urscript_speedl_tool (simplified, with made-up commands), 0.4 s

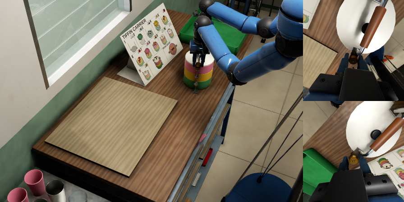R 270 1085 1617, 0 100 0, -81 0 -59, 34. L 234 1086 1443, 0 100 0, 100 0 -5, 30. Base. Camera 2122, 0 68 73, 100 0 0

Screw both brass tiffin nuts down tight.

right: speedl(in_tool([0.000, 0.000, 0.000, 0.00, 0.00, 0.07]), a=5)
right: rq_move(199)
left: speedl(in_tool([0.000, 0.000, 0.001, 0.00, 0.00, -1.49]), a=5)
left: rq_move(199)
set_base([0.000, 0.000, 0.000])
